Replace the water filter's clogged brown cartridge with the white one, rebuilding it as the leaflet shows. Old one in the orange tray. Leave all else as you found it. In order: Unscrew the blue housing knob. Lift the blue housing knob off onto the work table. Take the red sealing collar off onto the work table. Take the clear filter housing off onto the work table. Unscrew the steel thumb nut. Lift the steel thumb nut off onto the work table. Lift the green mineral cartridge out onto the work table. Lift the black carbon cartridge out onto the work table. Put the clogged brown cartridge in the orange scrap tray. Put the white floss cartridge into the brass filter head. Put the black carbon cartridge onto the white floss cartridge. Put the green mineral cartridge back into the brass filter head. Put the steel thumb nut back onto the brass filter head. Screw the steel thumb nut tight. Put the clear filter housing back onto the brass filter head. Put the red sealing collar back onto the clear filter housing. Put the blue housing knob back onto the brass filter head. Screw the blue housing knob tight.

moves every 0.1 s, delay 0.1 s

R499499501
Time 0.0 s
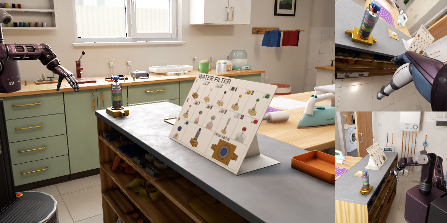C514 R382557620500600500599500487081t513490603i518589604m503590605r489590602l476588586e309512576

hold
Ri501500500r500491501l500498501
R500500501m501500500r500464495l502480506
Ri502500500m502500500r502447473l505455497
Rr502457456l506449473
Rl503468461
Rl502490471
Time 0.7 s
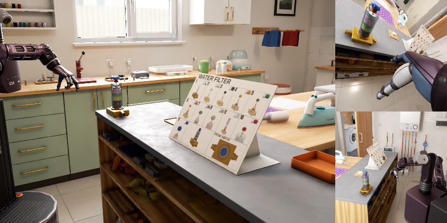C514 R382558620500600500599500487081t513490603i520589604m505590605r491534568l482535573e309512576

Rl500500486
Rr500501496l501501495
R499497501
R499490501e499491500
R499482501r500500499e499483500
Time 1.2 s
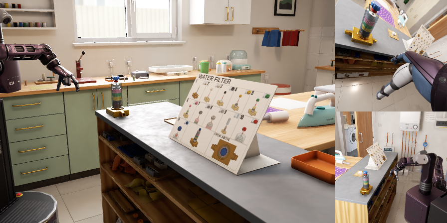C514 R382557620500600500599500487081t513489603i520589604m505590605r491534557l482533550e309511576

R500475502e500478500
R500474502e500478500
R499477501e500479500
R499478501e499479499
R499478501e499479499
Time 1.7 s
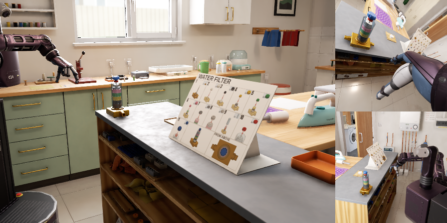C514 R382545620500600500599500487081t513489603i520589604m505590605r491534556l482533550e309500576

R500478501e500478500
R499483501e500480499
Re500488499
R499498501
hold
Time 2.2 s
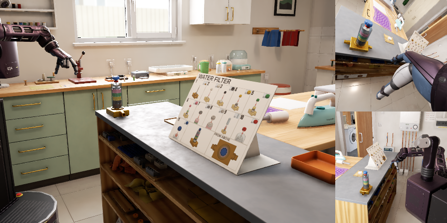C514 R382537620500600500599500487081t513489603i520589604m505590605r491534556l482533550e309492575

hold
hold
R495497509t500503501i500496501m500496500
R491496517t500512501i500485501m500488500
R485494527m500488500e505489507
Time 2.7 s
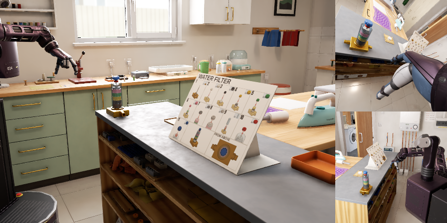C514 R381537621500600500599500486081t513491604i520586605m505587605r491534556l482533550e310491576

R482492533t500512500i500489500m500488500e505478511
R480492536t500504500i500496500m500495500e505472514
R481493533t500505500m500495500e505470517
R484495527t500515499i500494499m500494499r500500498l500500499e503474516
R488496519t500503500i500499500m500498500r500500499l500499500e502482512
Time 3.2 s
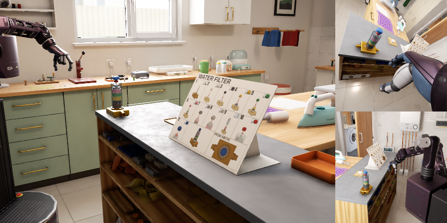C514 R372534637500600500599500486055t513505605i520572606m505573605r491534556l482533550e313478584

R494497510t501518498i499492500m500491499r500500498l500500499
R498498504t500495500i500503500m500501500r500500501l500500501
Rr500500501
hold
hold
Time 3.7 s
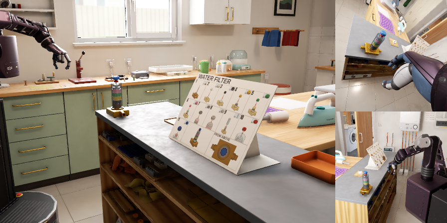C514 R370533640500600500599500486048t513510604i520571605m505570605r491533556l482533550e313476585

Rt500498500
R499499502
hold
R499499502
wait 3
B503499502
B512497509
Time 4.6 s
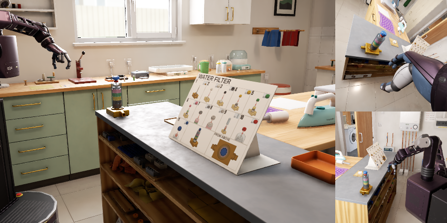C514 R370533641500600500599500487052t513507604i520572605m505571605r491534556l482533551e313476585

B525493519
B538490529
R507503500 B548487536
B557485542
B562484546
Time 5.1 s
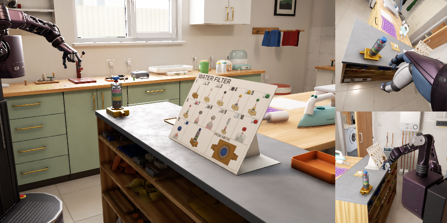C514 R389533644500600500600500495052t513507604i520572605m505571605r491534556l482533551e343476584

B564484547
B562484547
B557485543
B550487538
B540490529
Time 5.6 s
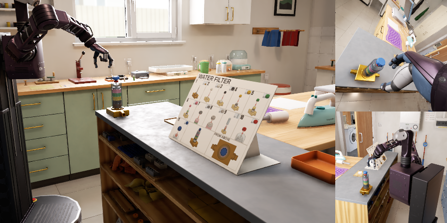C514 R425533654500600500599500512052t513507604i520572605m505571605r491534556l482533551e387476588

B527493521
B513497510
hold
hold
hold
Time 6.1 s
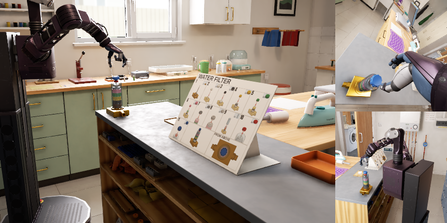C514 R435532659500600500599500517052t513507604i520572605m505571605r491534556l482533551e397476589

hold
hold
hold
hold
hold
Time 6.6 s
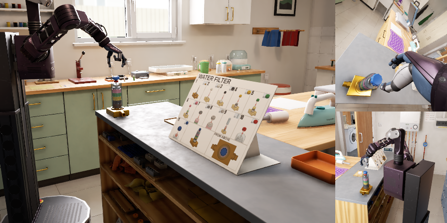C514 R435533659500600500599500517052t513507604i520572605m505571605r491534556l482533551e397476590

R499502501500503500500
R499505501500507500500
R499509501500511500500e503494511
R498511502500514500500e503488517
R498513502500516500500e503485521
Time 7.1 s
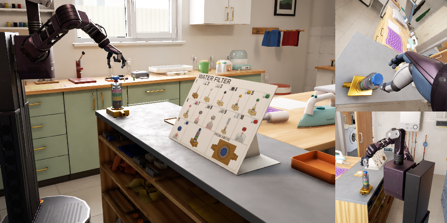C514 R435535659500600500600500505052t513507604i520572605m505571605r491534556l482533551e398474594

R498513501499516500500e503486522
R498512501499515499500e504490521
R498511501500514499500e504492520
R499509501500511500500e503492517
R499506501500510500500e501492516
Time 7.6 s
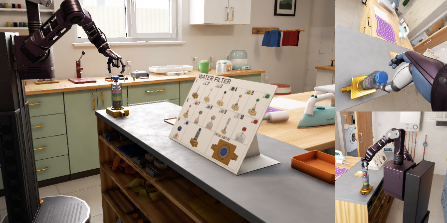C514 R434542659500600500598500479052t513507604i520572605m505571605r491534556l482533551e400468604

R499503501500515500500e498486523
R498501501500524500500e495479535
R499499502499536500500e495479546
R499499502499544500500e495484551
R500499502500549500500e499493545
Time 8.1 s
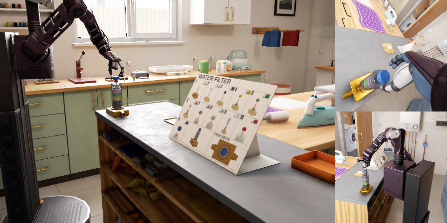C514 R434543659500600500580500440052t513507604i520572605m505571605r491534556l482533551e399460623

R499500501500548500500e499497542
R499500500500541500500
R499499501500531500500e501503522
R499500500500517500500
hold
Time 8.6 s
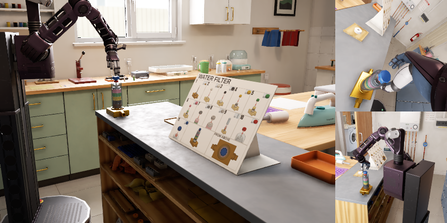C514 R434543660500600500522500402052t513507604i520572605m505571605r491534556l482533551e399460637

hold
R498499501
hold
hold
R498505501
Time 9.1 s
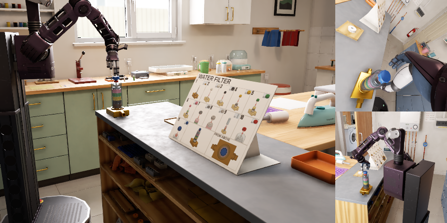C514 R434543659500600500520500402052t513507604i520572605m505571605r491534556l482533551e399460637

R497511501499500501500t500506500i500494500m500494500
R497513501t500513500i500488500m500488500
R499511501i500488500m500488500
R499506501t500504500i500499500m500499500r500500499l500500499
Rt501512498i500496499m500496499r500500498l500500498
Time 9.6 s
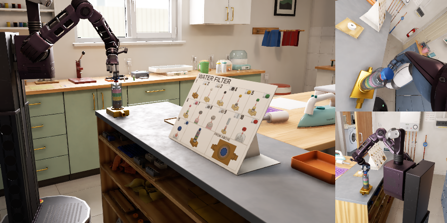C514 R434548659499600499520499402033t513516605i520562605m505562605r491534556l482533550e401463638

Rt502523494i499490498m500491497r500500497
Rt502528491i499486497m500487496l501500498
R499500500t502526491r500500498l501501498
Rt502528490i498484496m499485495r500500498
R499500499r500500498l500500498
Rr500500498l500500498
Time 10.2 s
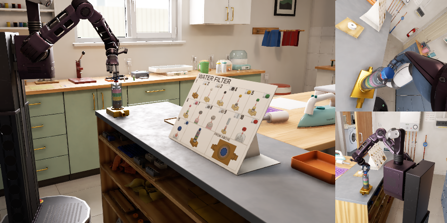C514 R434548660499600499520500402029t513519604i520561605m505561605r492534552l482534547e401463638

Rr500500498
hold
Rt503529489r500501498l500501498
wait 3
R499500500500497500500r500501499l500501499
R499500500500492500500
R499500499500484500500
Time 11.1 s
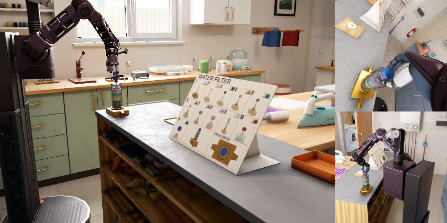C514 R434548659499600499523500403029t513519604i519561605m505560605r492535548l482535543e401462638

R499500500500476500500
R499501500501465500500t500529490m500488496r500501499
R499501500501453500500e497496466
R499500500500446500500
R499501500500443500500e503512440
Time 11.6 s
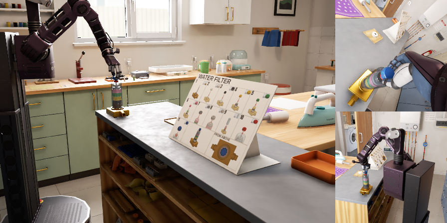C514 R434548659499600500573500432029t514518604i519561605m505560605r492536547l481536543e399460625

R498501501501443501500e508532424
R498501500501443501500e507549415
R498501500501443500500e499557421
R498501500501443500500e490551435
R498501500500445500500e486538452
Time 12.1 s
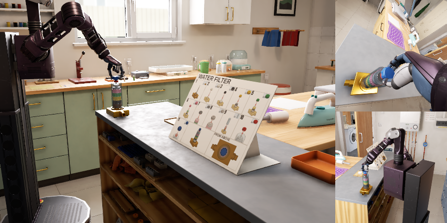C514 R434548659499600500597501525029t513519604i519561605m505560605r492536547l481536543e399481589

R498501500500450500500
R498501500501454500500t500528490i499484496m500486495
R499501500501456500500e498522487
R499500500501456500500
R499501500500454501500
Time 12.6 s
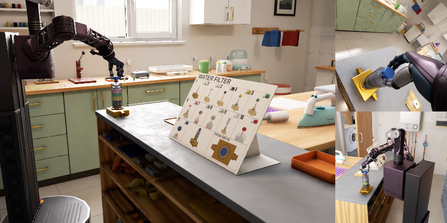C514 R433548659500600499546501589029t512520604i521561605m505561605r492536547l481536543e397492579

R499501500500449501500
R499500500500445501500t501526491i498486497
R499500500501442501500
R499500501501446501500e524507534
R499500501500455501500t502525492e519496533
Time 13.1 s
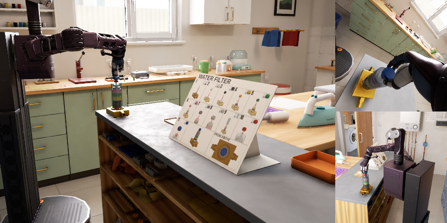C514 R434548659500600500457500590028t511520604i521560605m504561605r492536547l481536543e407501590

R499500501500468500500t501515496i498492498m500491497e512486527
R498500501500483500500t500503500i500499500m500498500
Rt500499500i500502500m500502500
Rt500497500i500504500m500504500
Rt500492499i500508500m500508500r500499501l500499501
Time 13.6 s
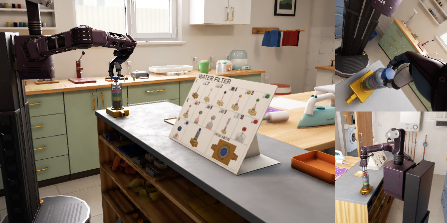C514 R433548659500600500426500567032t511517605i521562605m504563605r492536547l481536543e410497597

Rt501491500m501509500l501498504
Rt501495500i499504500m501503500r500498505l500499503
Ri499501500r500499504l501499504
Rl500499503
R499499501t500501500r500500502l500499503
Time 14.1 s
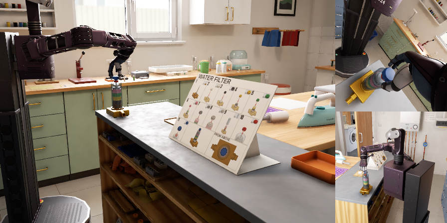C514 R433548659499600500426500567047t512510604i520568605m505569605r492534551l482534547e410497597

Rl500499502
Rr500500502
hold
Rr500500502
R499499501500501500500
R499499501500510500500e496495494
R499500501500521500500r500500501
R498500500499536500500
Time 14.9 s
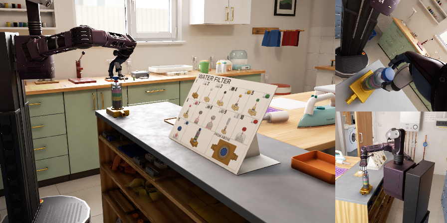C514 R434548659499600500433500574046t512510604i520568605m505569605r492534555l482532550e408496594

R498499500499547500500e478489469
R498499501500553499500
R498499502500554499500e476476478
R499499502501549500500
R499498502501541500500e484464501
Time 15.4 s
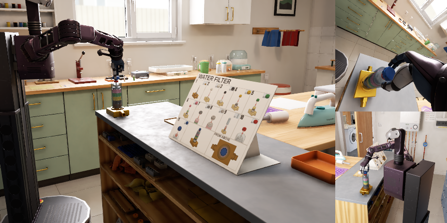C514 R433548659500600499510501599046t512510604i520568605m505569605r492534555l482532550e398487583

R499499502500537500500
R499499502500535500500e490460519
R498500501500533500500e495480511
R499500501500532500500e502503500
R501500500500535500500e509518496
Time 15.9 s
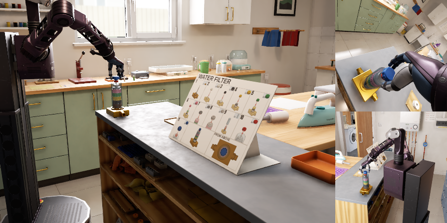C514 R433548659499600499566501575046t512510604i520568605m505569605r492534555l482532550e394473588

R502500501500543500500e516524501
R501499502500551499500
R500499502500555499500
R499499503499555500500e514474554
R498500502499555500500e504459569
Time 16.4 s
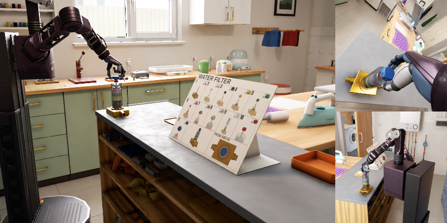C514 R433548659499600500600501502046t512510604i520568605m505569605r492534555l482532550e403475600

R499499500499556499500t500509500i500492500m500492500e496457574
R499499500499557499500t500503500i500499500m500499500e492468571
R500499500499554500500t500501500i500499500m500499500e493482559
R500499500499544500500t500504500i500494500m500495500
R500499501500531500500t500504500i500495500m500495500
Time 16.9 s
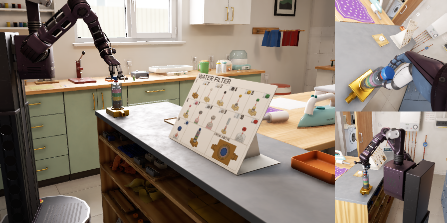C514 R433548659499600500560500420039t512514604i520566605m505566605r492534555l482532550e401462631

R499500500500516500500t500504500i500494500m500495500
R499500500500501500500t501501500i500498500m500499500
R499500501500485500500t502508499i499496499m500497499r500500499
R499499501500471500500t503515497i499493498m500495498r500500497l501501498e494492486
R499499500500457500500t502517496i499492498m500493498
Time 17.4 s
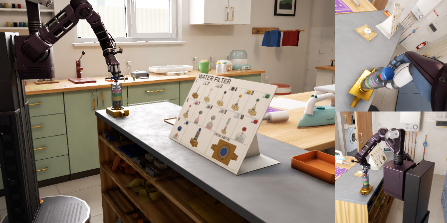C514 R433548659499600500554500416031t513517604i520561606m505561605r492534555l482532549e401462630

R499499501500447500500t501516496e495499457
R499500501501443500500t501517496i499490498m500493498r500500498l500500498e502517437
R499500501501442500500t500516496r500500498e506537422
R499499502501442500500m500492498r500500498l500500498e503552418
R499499502500444500500r500500498l500500498e495554428
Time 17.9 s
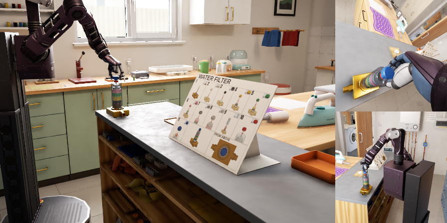C514 R433548659499600500600501494029t513519604i520561605m505560605r492534551l482533546e401473598

R499499501500445500500
R498500501500447500500r500500498l500501498
R498500501500451500500
R498500501500455500500
R498500501500456500500r499501499l500501499
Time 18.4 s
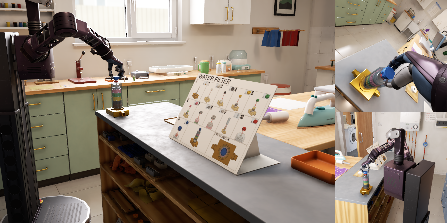C514 R434548659500600499565501576029t512519604i520561605m505560605r492534549l482534544e396485581

R498500501500456501500
R498499501501455501500
R498499501501452500500
R497499501500446500500t503515497r500501499
R497499501500449500500e522512526
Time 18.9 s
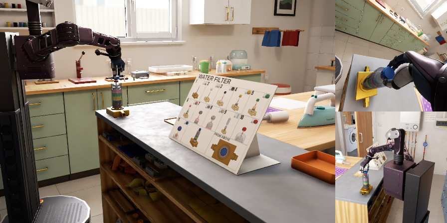C514 R434548659499600500491500600029t512519604i520561605m505560605r491535548l482535543e402497584

R497499501501459500500t502514497i499491498m500492498
R497499500500474499500t501507499i499496499m500497499
R497499500500488499500t499500500i500501500m500501500r500499501
Rt500498500i500503500m500503500
R498500500499500500500t500497500i500505500m500505500
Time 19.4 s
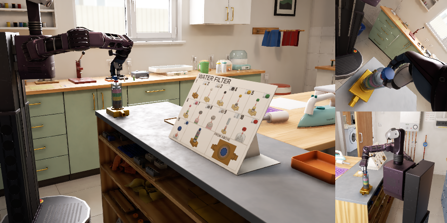C514 R434548660499600501443499582032t511516605i520561605m505561605r492535548l482535543e407499591

Rt501494500i500507500m500508500r500500502l500499501
Rt501494500r500498503l500498505
Rt501496500m500503500r500499505l500499504
Rt501499500r500500503
R499499501500504500500r500500502l500500501
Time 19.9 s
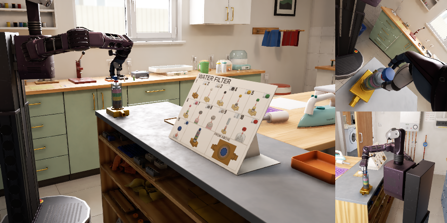C514 R433548659499600500444500583046t512510605i520568605m505569605r492533552l482533547e408499591

R499499501500515500500m500499500r500500502l500500501
R499499501500529499500l500500501
R498500500499543499500l501500501e480487475
R498499500500550500500r500500501l501500501
R498499501500551500500
